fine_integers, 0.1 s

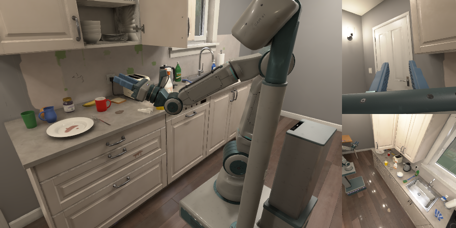R 414 294 1337, 70 59 40, 64 -77 0, 35. Base. Camera -255 618 1508, 69 -60 -40, -65 -76 -1
41358,29380,133658,-13747,-5046,-21039,3500,0,0,0

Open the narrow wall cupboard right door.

41351,29404,135817,-13744,-5043,-21044,3500,6,0,5
